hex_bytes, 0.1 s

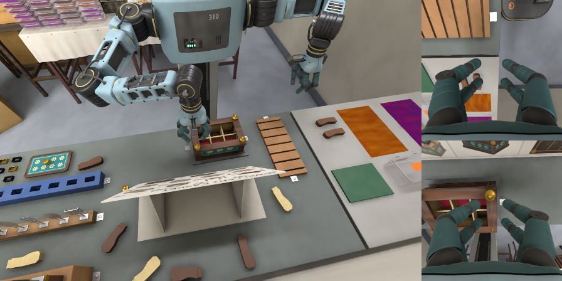R -58 552 409, 0 100 0, -99 0 -15, 34, tips 18 -25 131, 19 25 131, -19 25 131, -19 -25 131. L 344 511 611, 0 100 -1, -16 1 99, 32, tips 19 24 131, 19 -25 132, -19 -23 131, -19 24 131. Base. Camera 691, 0 82 57, 100 1 0

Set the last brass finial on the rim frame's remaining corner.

7EF9067B67EB8026C0AD1800800800800800800800800800800800800800800800800800800B56800800800800800800800800800800800800800800800
